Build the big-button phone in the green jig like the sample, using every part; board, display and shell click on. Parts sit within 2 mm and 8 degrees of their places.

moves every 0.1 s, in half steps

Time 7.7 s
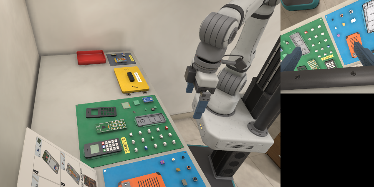C538 R549600364499600500499500400110e612525432

hold
R498494510500498500500
R493488524500494500500
R486474551500488500500
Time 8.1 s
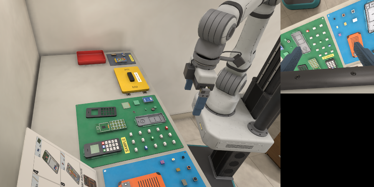C538 R548598368499600500502500400110e613525434

R478462577500484500500
R474454595500480500500
R473454601500478500500
R471458599502476500500
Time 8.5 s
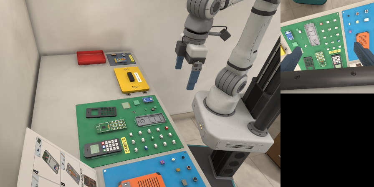C538 R543589387500600499517499401110e619524440

R471464599502476500500
R476474583502480500500
R485482559502488500500
R492490532502494500500
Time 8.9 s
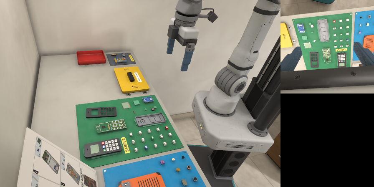C538 R538584403500600500529500404110e623524442

hold
hold
hold
R500508502500494500460
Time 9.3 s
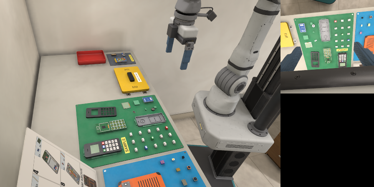C538 R538584403500600500529500404110e623524442

R502518508500488502460
R499532514500480502460
R493546522500472500460
R485566531500462500462
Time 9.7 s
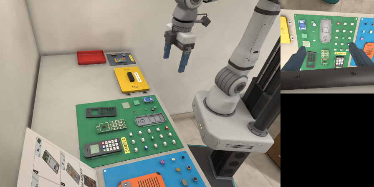C538 R537592407499600500545500411086e624524443

R484580537500452500500
R484588541500446500500
R482594545500442500500
R480596545500440500500
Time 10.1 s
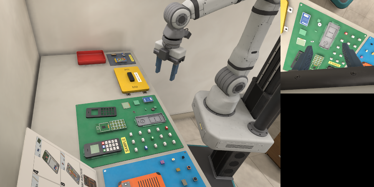C538 R533611416500600500576500435061e620524441

R480596545500440502500
R480594545500440502500
R482594545502440502500
R482596545502440500500
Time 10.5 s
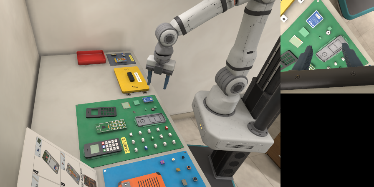C538 R529631425499600500597501474061e611525439

R482596545502440500500
R482592543500444500500
R482584541500448502500
R486570535500456502500
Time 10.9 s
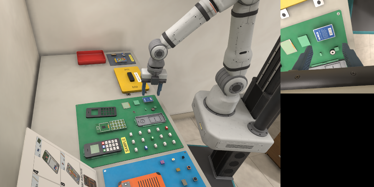C538 R526650434499600500599501513061e596527439

R489554527500464500500
R493536516500476500500
R496522510502486502500
R498512506502494502500
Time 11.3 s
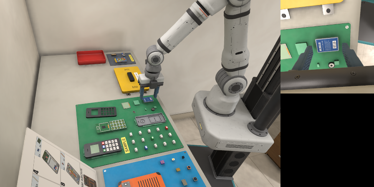C538 R524657438499600500596501529061e588529440

R500508502500498500500
hold
hold
hold
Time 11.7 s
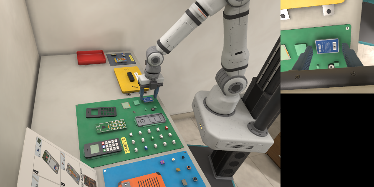C538 R524658438499600500596501529061e587530440

hold
R500510500
R500518500
R500514500
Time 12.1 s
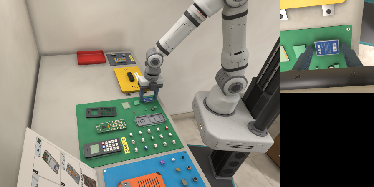C538 R524661438499600500596501529061e585530440

hold
hold
R500500500500500500486
hold
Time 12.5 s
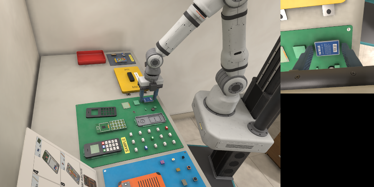C538 R524661438499600500596501529055e585530440

hold
hold
R500494498
R500486498
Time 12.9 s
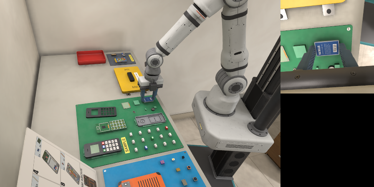C538 R524660438499600500596501529049e585530440

R503482486
R508486462
R515492435
R520498417
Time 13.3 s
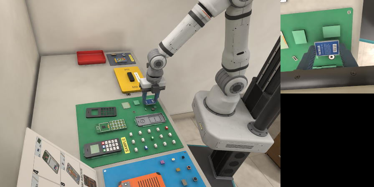C538 R526658428499600500596501529049e588529437

R522500407
R522500405
R518500417
R515500437
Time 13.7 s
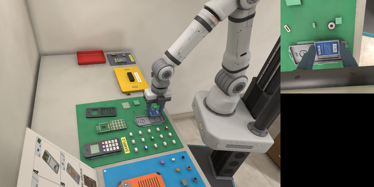C538 R530658410499600500596501529049e590529431

R508506464
R503518484
R500520496
R500512500
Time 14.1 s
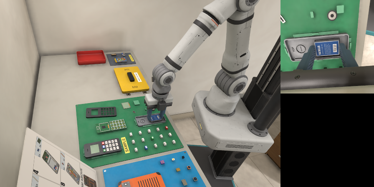C538 R531661406499600500596501529049e588530428

hold
hold
hold
R500500500500498500500
R502502500
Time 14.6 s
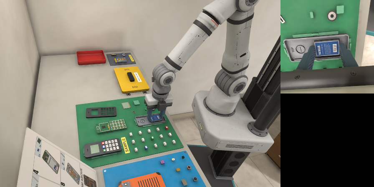C538 R531661406499600500595501530049e587530428

R502504500
R502506500
hold
hold
R500502500500500500506
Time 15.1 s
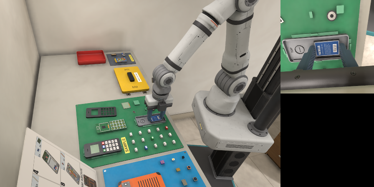C538 R532662406499600500595501530049e587530428

hold
hold
hold
R500496500
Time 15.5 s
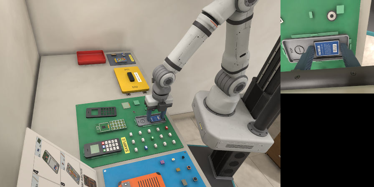C538 R532662406499600500595501530055e587531428

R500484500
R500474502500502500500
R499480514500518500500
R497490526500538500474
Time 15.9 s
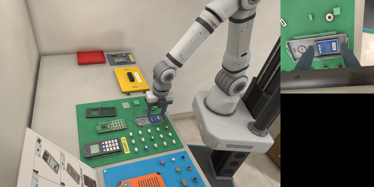C538 R531658408499600500598501521055e590529430

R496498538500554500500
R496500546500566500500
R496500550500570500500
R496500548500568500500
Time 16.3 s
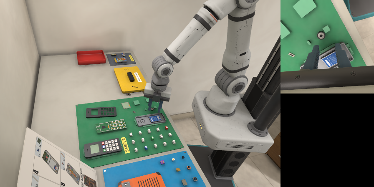C538 R530658418499600500597501475029e590529433

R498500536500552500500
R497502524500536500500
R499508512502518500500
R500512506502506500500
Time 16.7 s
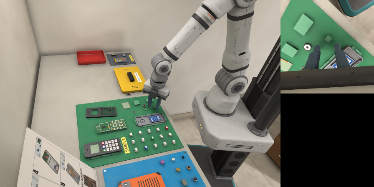C538 R530659422499600500588501453029e590529435

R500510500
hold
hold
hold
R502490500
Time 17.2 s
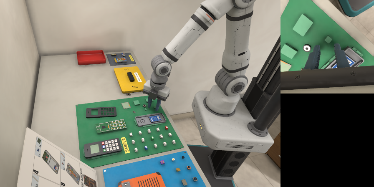C538 R530660422499600500588501453029e589529434

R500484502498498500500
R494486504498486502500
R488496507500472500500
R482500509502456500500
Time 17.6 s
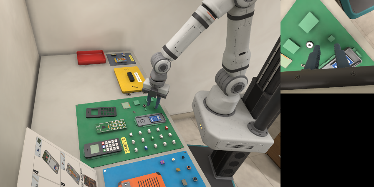C538 R529658423499600500594501466029e590529435

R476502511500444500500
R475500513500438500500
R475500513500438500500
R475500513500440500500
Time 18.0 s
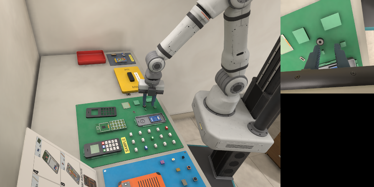C538 R523658426499600500600501510029e586530436

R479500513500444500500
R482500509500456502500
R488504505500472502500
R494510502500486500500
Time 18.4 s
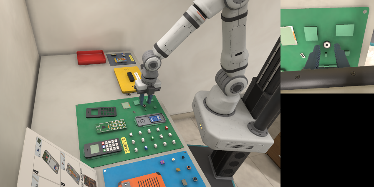C538 R520659428499600499593501537029e584531436

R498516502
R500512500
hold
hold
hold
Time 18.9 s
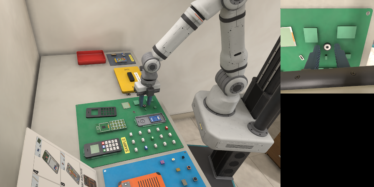C538 R520661428499600499593501538029e581532436

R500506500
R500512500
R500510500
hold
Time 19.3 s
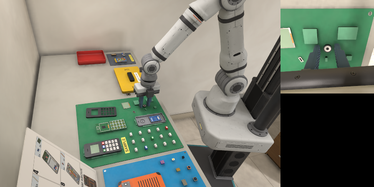C538 R520663428499600499593501537029e580532436

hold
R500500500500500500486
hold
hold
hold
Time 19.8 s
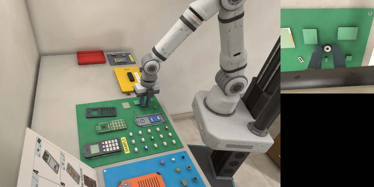C538 R520663428499600499593501537018e580532436

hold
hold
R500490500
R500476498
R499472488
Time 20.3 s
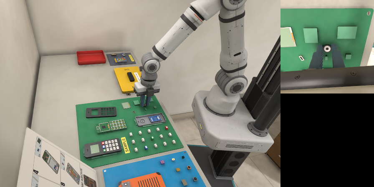C538 R520660427499600499593501537017e582532436

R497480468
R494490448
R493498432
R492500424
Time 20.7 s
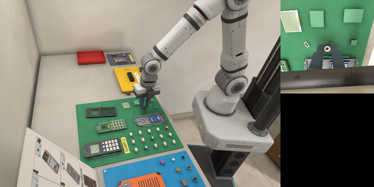C538 R519658418499600500593501538017e583532433

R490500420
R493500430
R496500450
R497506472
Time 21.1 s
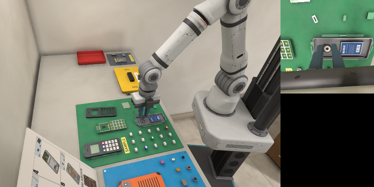C538 R517658403499600500593501538017e580533427

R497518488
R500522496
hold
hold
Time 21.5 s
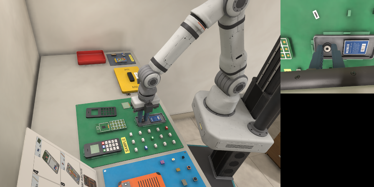C538 R517661402499600499593501537017e578535425

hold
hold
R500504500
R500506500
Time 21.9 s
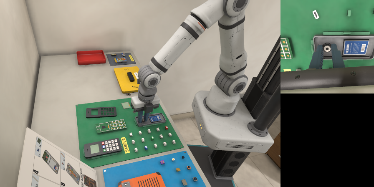C538 R517662402499600499593501537017e578535425

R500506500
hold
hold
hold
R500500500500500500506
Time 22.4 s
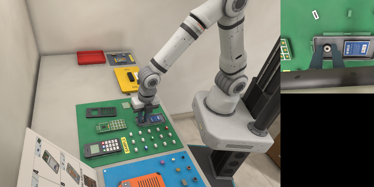C538 R517662402499600499593501537017e577535425

hold
hold
hold
R500494500
R500484500
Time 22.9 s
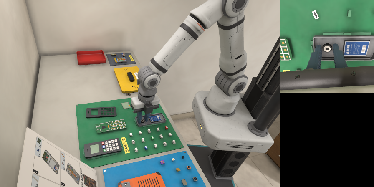C538 R517662402499600499593501537023e577535425

R496480498500506500500
R492482496500516500500
R482484493500530500500
R473478489500544500500
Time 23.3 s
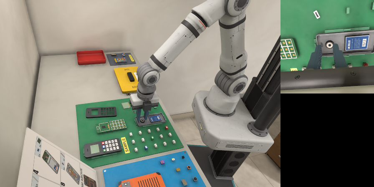C538 R515658401499600499596501527023e579534426

R465474488500558500500
R459470486500568500500
R455468484500574500500
R455468482500576500500
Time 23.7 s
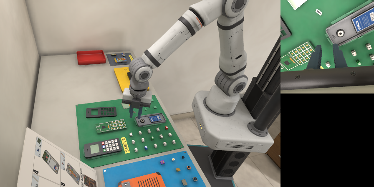C538 R507652398499600500598501480023e576535425

R455470482500578500500
R455472482500578500500
R453474482500576500500
R455476482500576500500
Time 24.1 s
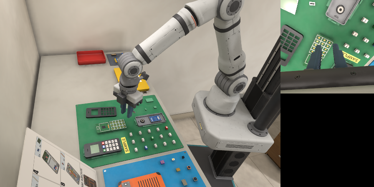C538 R497646394499600500572501431023e572538423

R459478486500570500500
R465482488500560500500
R474486491500544500500
R484492493500528502500
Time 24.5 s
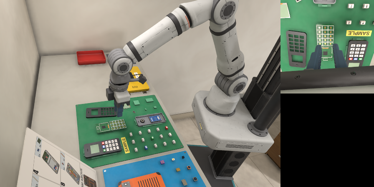C538 R490642391499600500536500407023e568541421

R492496496500516502500
hold
hold
hold
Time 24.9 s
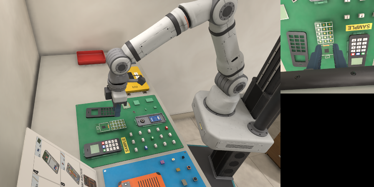C538 R489642391499600500529501404023e568541421

hold
R496518500500500500538
R492538500
R486558503
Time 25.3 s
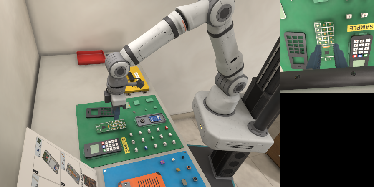C538 R488647391499600500529501404029e566542421

R486564503500498500500
R486560503
R490546502
R494528502500500500500
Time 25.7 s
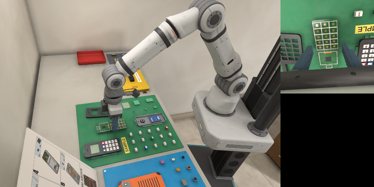C538 R485658392499600500530501405061e559547419

R498514500
R500506500
hold
hold
hold
